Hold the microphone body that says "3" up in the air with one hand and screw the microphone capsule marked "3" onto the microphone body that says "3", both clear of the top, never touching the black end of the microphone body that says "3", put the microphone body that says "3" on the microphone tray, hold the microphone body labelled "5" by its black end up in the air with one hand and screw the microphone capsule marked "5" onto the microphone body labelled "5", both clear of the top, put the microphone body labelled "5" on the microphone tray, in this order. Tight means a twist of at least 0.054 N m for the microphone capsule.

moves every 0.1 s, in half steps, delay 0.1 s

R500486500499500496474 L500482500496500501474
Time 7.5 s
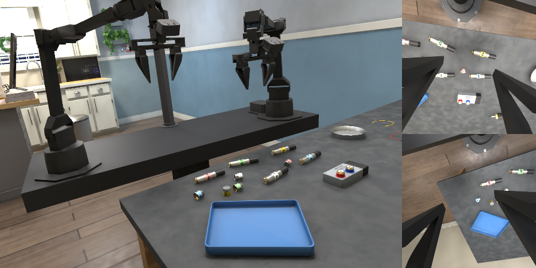C517 R470517444498600500588502547066 L542532476501600502588498547066

R503500497499498496500 L504494493496496501500
R511520494500494497500 L513512484497490500500
R524556490500486494500 L525540466497476497500
R539592483500474494500 L538572447498458493500
R552620478498460490500 L549590433496434490500
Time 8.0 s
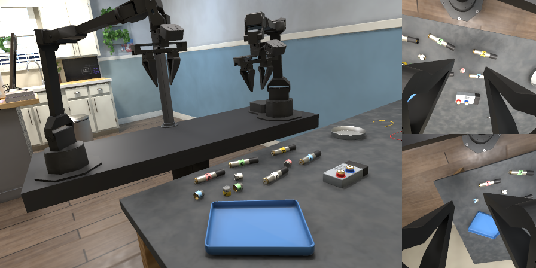C517 R473522444499600500586501552040 L543536473501600502585498552040

R559636474498446487500 L551596424494414489500
R560642472498430482500 L551594424493398487500
R560646472497414477500 L547588429493390485500
R559642474497400475500 L542576434491386483500
R558636475495390473500 L539568443493384482500
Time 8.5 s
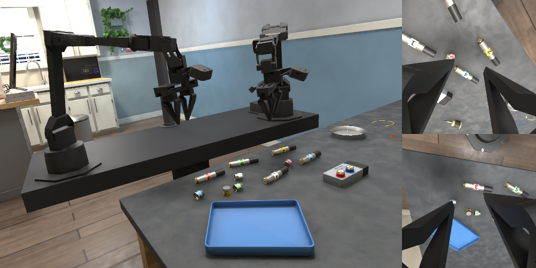C517 R484550439508600501552495585040 L552557460510599505536492593040

R553624480495388473500 L533562449494384483500
R548610480495390473500 L532556453493384485500
R539594485497400475500 L529550459493384485500
R531578485497412477500 L525546460493384485500
R521562490498436482500 L519542466494392486500
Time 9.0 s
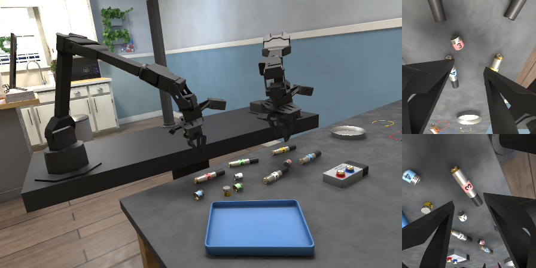C517 R493574436520597510475495597040 L557572453515598513456495590040

R514546491500462489500 L515536470496404487500
R507528493501484493500 L512530479496428490500
L508526486497454494500
L507516490
hold
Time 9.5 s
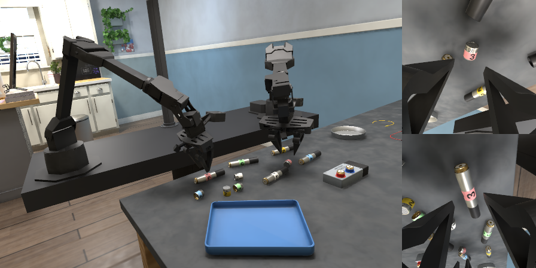C517 R495583436523596515453497588040 L560582450515597522416501554040

hold
hold
R503494494 L501488490
R503506494 L497496489494498500500
R504518496 L494506486
R504530496 L493518487496500499500
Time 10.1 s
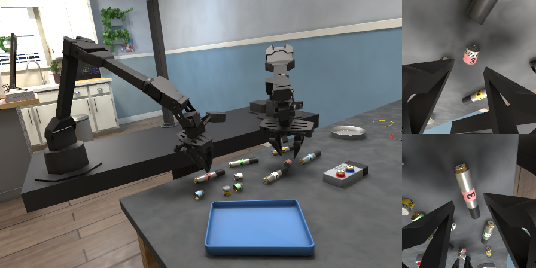C517 R495583436523596515453497588040 L560584450514596522415501552040

R503532494 L493524490
R501526496499500496500 L493520493
R501516496 L491510492496500499500
R503506494 L493502496
R504500496
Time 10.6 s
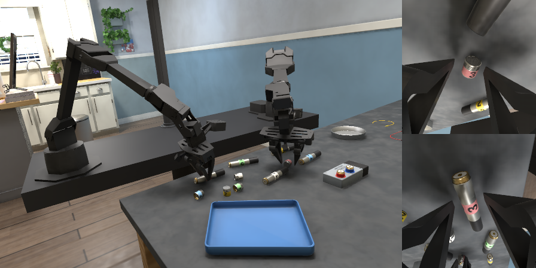C517 R495590436523596515453498588040 L559590449515596522415501552040

hold
hold
R504492496500502497460 L493486493496500501460
hold
hold
